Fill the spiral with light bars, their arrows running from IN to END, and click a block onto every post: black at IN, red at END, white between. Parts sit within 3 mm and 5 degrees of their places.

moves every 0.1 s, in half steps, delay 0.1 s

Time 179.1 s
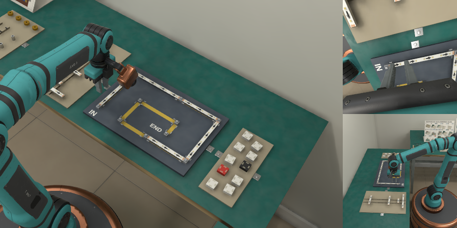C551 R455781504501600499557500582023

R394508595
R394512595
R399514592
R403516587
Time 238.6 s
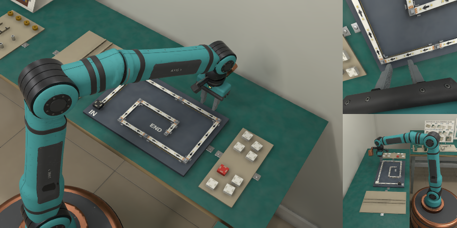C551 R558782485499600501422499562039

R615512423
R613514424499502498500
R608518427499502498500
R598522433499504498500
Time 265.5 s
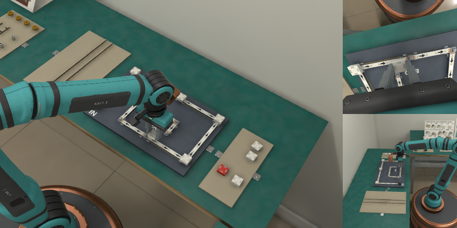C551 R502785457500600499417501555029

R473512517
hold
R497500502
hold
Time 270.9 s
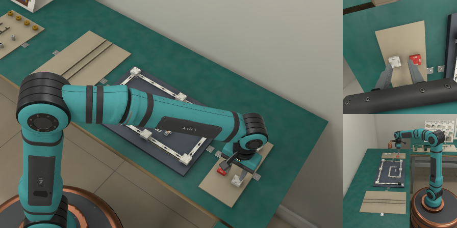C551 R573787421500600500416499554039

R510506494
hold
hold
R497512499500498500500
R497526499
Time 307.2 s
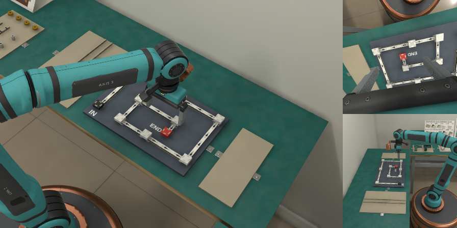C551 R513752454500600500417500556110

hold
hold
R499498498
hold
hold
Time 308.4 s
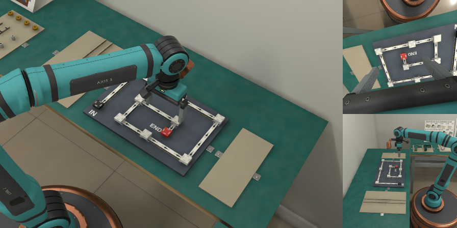C551 R513749453500600500417500556110

hold
hold
hold
hold
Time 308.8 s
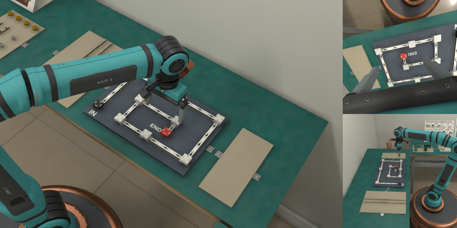C551 R513749453500600500417500556110

hold
hold
hold
hold
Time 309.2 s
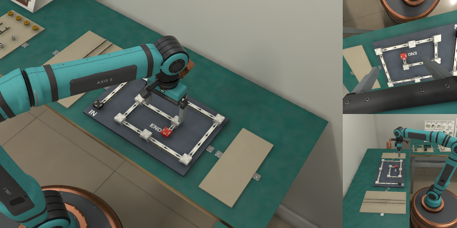C551 R513749453500600500417500556110

done
